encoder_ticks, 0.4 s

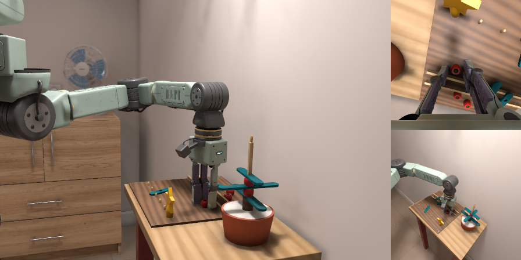R joints -45 94 84 117 83 93 85, 644 -103 24, 0 0 -100, -38 92 0, 34. Torso joints 583. Base. Camera 392 -959 353, 25 95 -18, 97 -25 3
1536,3122,3006,3383,2998,3109,3011,34,583,0,0,2048

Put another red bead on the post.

1536,3120,3009,3384,3001,3107,3011,15,583,0,0,2048
